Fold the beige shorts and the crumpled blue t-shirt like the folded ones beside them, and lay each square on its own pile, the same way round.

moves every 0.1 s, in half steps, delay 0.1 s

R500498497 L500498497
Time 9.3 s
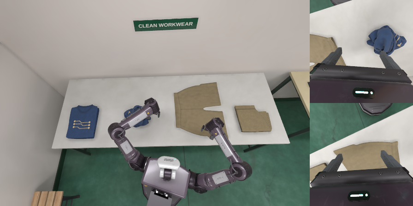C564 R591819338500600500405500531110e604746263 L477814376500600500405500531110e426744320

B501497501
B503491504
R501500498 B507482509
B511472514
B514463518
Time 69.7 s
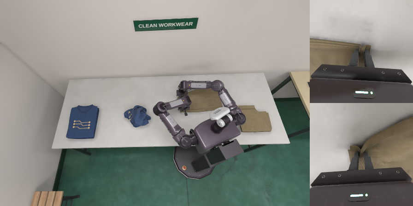C564 R551887451500600491600500502014e614788425 L552887416500599513400500497015e495783375

R510506498 L508506497
R511506499500500497496 L508506497499500502494
R511506499 L507506495499500502494
R511506499 L507506495498500499495
R511506499 L508506497
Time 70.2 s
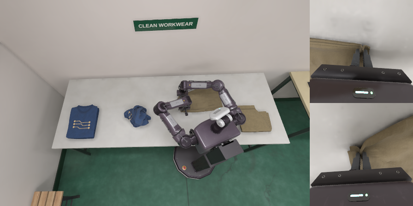C564 R552887451500600491600500503006e615788426 L553887416500599513400500497008e496783375

hold
R508506499 L507506495499502502500
hold
hold
hold
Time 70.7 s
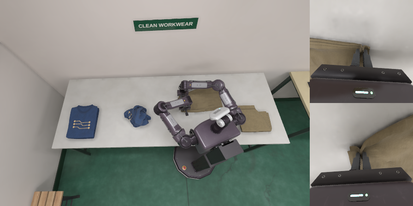C564 R553887451500600491600500503006e616787426 L554887416500599513400500498008e497783376

hold
R501500498500500500500
hold
hold
hold
R503500500
R501498498
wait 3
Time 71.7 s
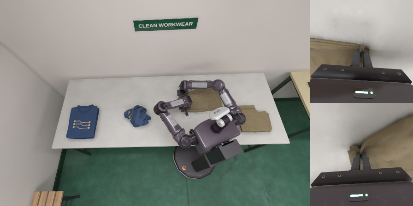C564 R553886450500600491600500503006e616787426 L554887416500599513400500498008e497783376

R501500498500500500503
hold
hold
hold
R503500500500500500495
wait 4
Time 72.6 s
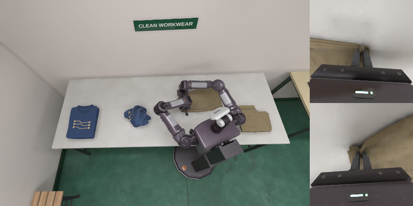C564 R553886451500600491600500503008e615787426 L554887416500599513400500498008e497783376

hold
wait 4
R504496498 L501496496
R508488499 L504486495
R510476498502502501500 L507474495
R508464497 L508464497
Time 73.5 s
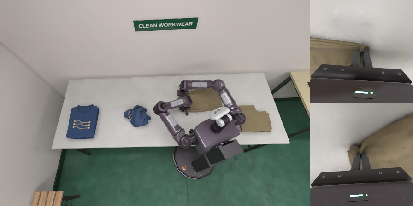C564 R553885451500600491600500503005e616786426 L554885416500599512400500498008e497783375

R507460498500500500500 L507460498
R507460498 L507460498
R507462498 L506462500
R507462498 L506462500
R506468500 L505468497e505480494
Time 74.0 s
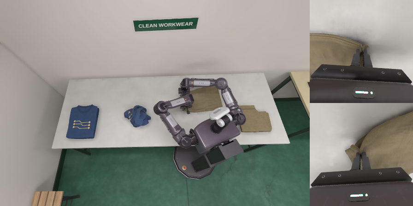C564 R555875451500600491600500502005e620780426 L556875416500599512400500498008e497778374

R504476498 L503476497
R504488498 L503488497
hold
L500498500
hold
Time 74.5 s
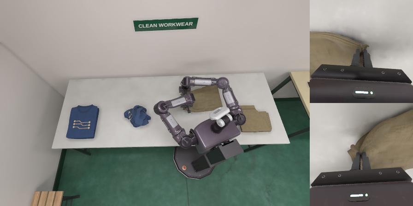C564 R556870451500600491600500502005e621778425 L556870416500599512400500498008e497774372

hold
R501498496
R501500496 L501500496
R497506495 L498508493
R494514489 L494516489
